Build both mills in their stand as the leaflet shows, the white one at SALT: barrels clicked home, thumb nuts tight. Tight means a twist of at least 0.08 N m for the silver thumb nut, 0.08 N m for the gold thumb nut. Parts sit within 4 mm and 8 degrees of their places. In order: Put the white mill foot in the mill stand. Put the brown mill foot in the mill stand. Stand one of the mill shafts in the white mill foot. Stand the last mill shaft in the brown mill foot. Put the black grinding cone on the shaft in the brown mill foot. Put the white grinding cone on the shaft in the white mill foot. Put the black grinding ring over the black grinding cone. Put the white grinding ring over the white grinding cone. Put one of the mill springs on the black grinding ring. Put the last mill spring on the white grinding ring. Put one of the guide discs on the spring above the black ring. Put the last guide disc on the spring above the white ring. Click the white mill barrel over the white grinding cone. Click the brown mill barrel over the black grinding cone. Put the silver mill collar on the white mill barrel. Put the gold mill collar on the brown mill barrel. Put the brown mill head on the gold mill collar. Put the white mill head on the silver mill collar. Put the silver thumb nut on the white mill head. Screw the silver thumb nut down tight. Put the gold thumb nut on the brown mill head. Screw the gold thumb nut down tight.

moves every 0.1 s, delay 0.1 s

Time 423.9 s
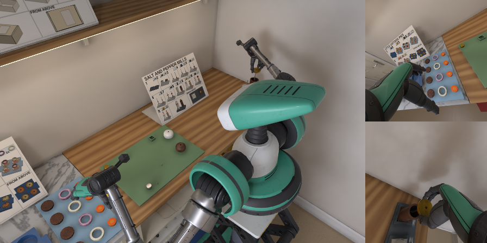C541 R609707617503600498580499559043t513517624i524574625m506576625r490543556l478542551e618676524 L422696378499600500588501453096t515512623i521394624m504394625r487393622l472396602e479713326

R501511500
R500515500
R500517500498501502500
R500517500496501505500
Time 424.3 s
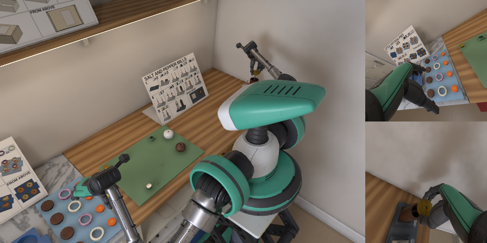C541 R610711617503600499580498560043t513517624i524574625m506576625r490543556l478542551e620678523 L422696378499600500588501453096t515512623i521394624m504394625r487393622l472396602e479713326

R500516499495500506500t504526494
R501515499496500506500
R501512500498500504500
R501507501
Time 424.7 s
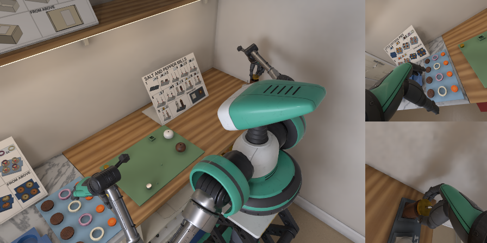C541 R609719617495600493580508559043t514517624i524574625m506576625r490543556l478542551e618679524 L422696378499600500588501453096t515512623i521394624m504394625r487393622l472396602e479713326

R502504501
R503502502
R502503501502500497500
R500504500504500494500e507499499
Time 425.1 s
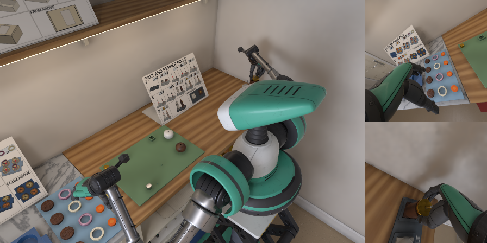C541 R610721617494600493580509559043t515516624i524573625m506575624r490543556l478542551e618679524 L422696378499600500588501453096t515512623i521394624m504394625r487393622l472396602e479713326

R498505499504500494500
R498505498504500495500
hold
R500504500
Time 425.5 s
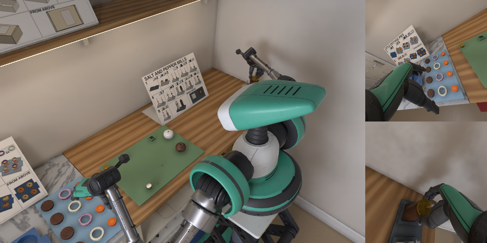C541 R610722617502600499580499560043t516516624i524573625m506575624r490543556l478542551e621679523 L422696378499600500588501453096t515512623i521394624m504394625r487393622l472396602e479713326

Rt500527494m501488498
hold
hold
Rt501514498i499494499m500494499
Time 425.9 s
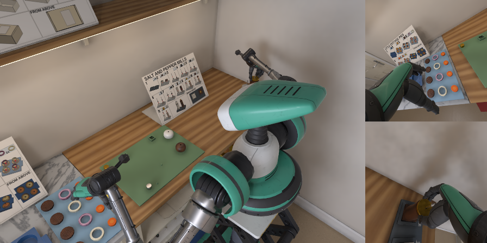C541 R610722617503600500580498560043t515516624i524573625m506575624r490543556l478542551e621680523 L422696378499600500588501453096t515512623i521394624m504394625r487393622l472396602e479713326

Rt501500500i500501500m499500500
Rt501499500
Rt501499500i500502500m500502500
Rt501499500i500502500m500503501
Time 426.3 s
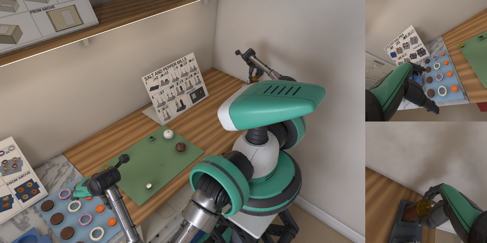C541 R609722617503600500580498560046t515514624i524574625m506575623r490543556l478542551e621680523 L422696378499600500588501453096t515512623i521394624m504394625r487393622l472396602e479713326

Rt500498500i500503500m500504501
Rt500493500i500509500m500512502r500498504l500499503
Rt500491500i500512500m501518502
Rt500494500m501514501r500498507l501498506
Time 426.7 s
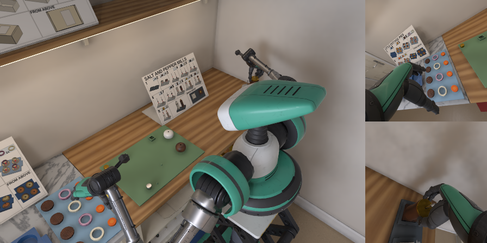C541 R609722617503600499580498560053t515511624i524579625m506579624r490543557l478541551e621680523 L422696378499600500588501453096t515512623i521394624m504394625r487393622l472396602e479713326

Rm500502500l500499504
Rr500500504l500500503
Rr500500502l500500502
R500494500r500500502
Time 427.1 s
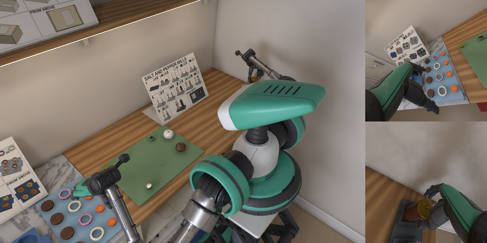C541 R610723617503600499580498560069t515505624i524588625m506590625r490541563l478540557e621680523 L422696378499600500588501453096t515512623i521394624m504394625r487393622l472396602e479713326

R500483500
R496470498500499500500r500500501l501500501
R490458495500497500500
R479459489500493500500
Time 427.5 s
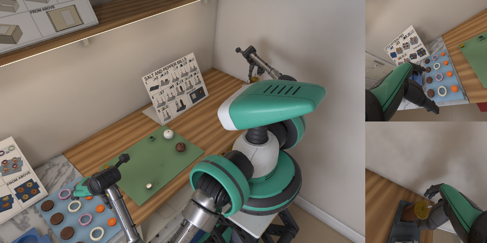C541 R609716617503600499580499560069t515505624i524588625m506589625r490541565l478540559e621678523 L422696379499600500588501453096t515512623i521394624m504394625r487393622l472396602e479713326

R466470482500488500500
R457486477500485500500
R452499475499484500500
R451507475499483500500
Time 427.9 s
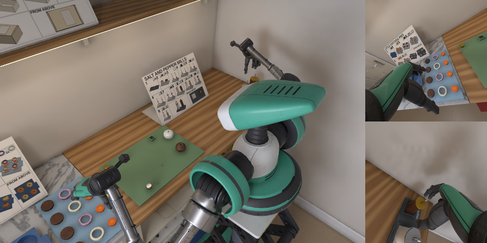C541 R596703610503600500570498571069t515505624i524588625m506589625r490541566l479540559e623676522 L422696378499600500588501453096t515512623i521394624m504394625r487393622l472396602e479713326

R451509475499483501500
R451510474499483501500e502500499
R451510473499483501500
R452510473499483501500
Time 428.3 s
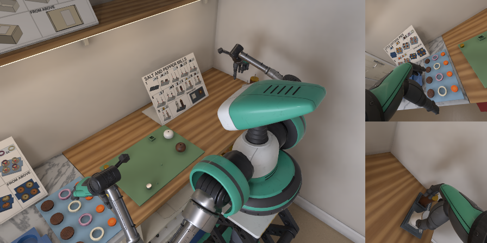C541 R576706599503600501551498586069t515505624i524588625m506589625r490541566l479540559e625677522 L422696378499600500588501453096t515512623i521394624m504394625r487393622l472396602e479713326

R452510472499483501500
R454510470499483501500
R456511468500483501500
R457511466500483501500
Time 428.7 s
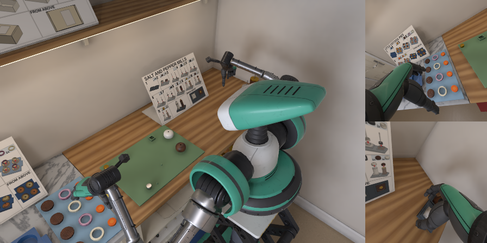C541 R556710587502600501528499596069t515505624i524588625m506589625r490541566l479540559e622679523 L422696378499600500588501453096t515512623i521394624m504394625r487393622l472396602e479713326

R458511465499483501500
R461511464499483500500
R462512462499483500500e490501503
R464513460499482501500
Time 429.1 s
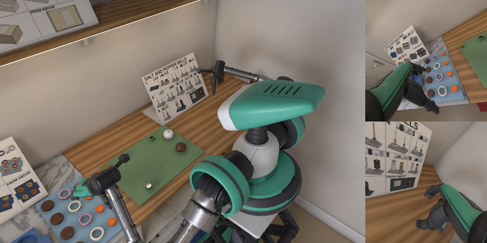C541 R539715572502600501503499600069t515505624i524588625m506589625r490541566l479540559e619681524 L422696378499600500588501453096t515512623i521394624m504394625r487393622l472396602e479713326

R465512459499482501500
R467513458499483500500
R469513456500483500500
R471513455500483501500
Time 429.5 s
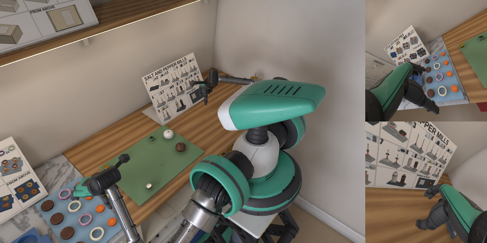C541 R524721555501600501478500598069t515505624i524588625m506589625r490541566l479540559e614683525 L422696378499600500588501453096t515512623i521394624m504394625r487393622l472396602e479713326

R473513454499483501500
R475514453499484500500e485505502
R477514452499484500500
R478514452499484501500
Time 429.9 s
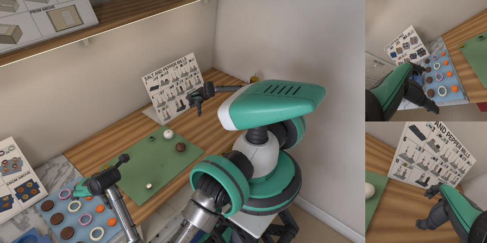C541 R512726536501600501455500589069t515505624i524588625m506589625r490541566l479540559e608686526 L422696378499600500588501453096t515512623i521394624m504394625r487393622l472396602e479713326

R478515451499484501500
R478514451499484500500
R479514451500483500500e476508499
R479514451500483500500e476508499
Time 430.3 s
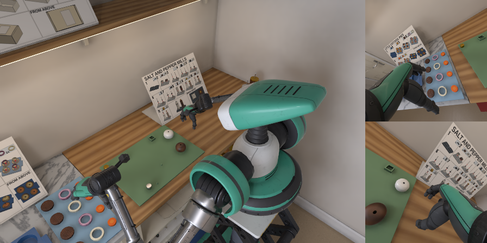C541 R503732515501600500435500576069t515505624i524588625m506589625r490541566l479540559e599690526 L422696378499600500588501453096t515512623i521394624m504394625r487393622l472396602e479713326

R479513452499484501500e473509497
R482512458499487500500
R486509469500490500500
R492505481500494500500
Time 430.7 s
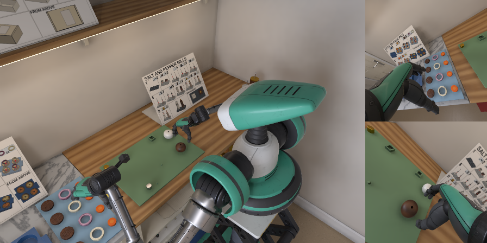C541 R495738495501600500420500560069t515505624i524588625m506589625r490541566l479540559e588694524 L422696378499600500588501453096t515512623i521394624m504394625r487393622l472396602e479713326

R497502492499497501500
hold
hold
hold
